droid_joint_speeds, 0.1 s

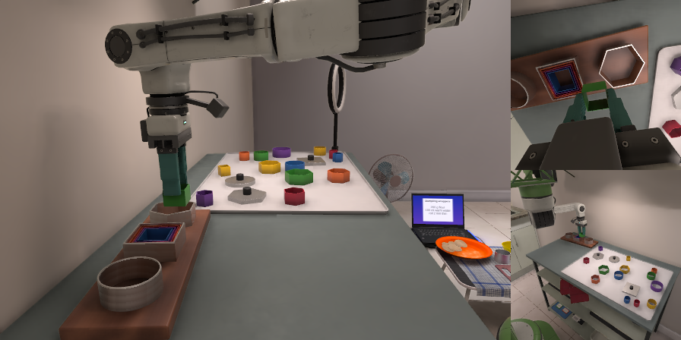R joints -79 78 91 85 -78 -88 -20, 761 284 115, 0 -1 -100, 25 -97 1, 38. Torso joints 435. Base. Camera 446 818 289, 29 -92 -25, -96 -29 -3

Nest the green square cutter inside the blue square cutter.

[-0.01, -0.02, -0.08, -0.51, 0.05, 0.04, 0.37, 0.66, 0.000, 0.000, 0.000, 0.00]
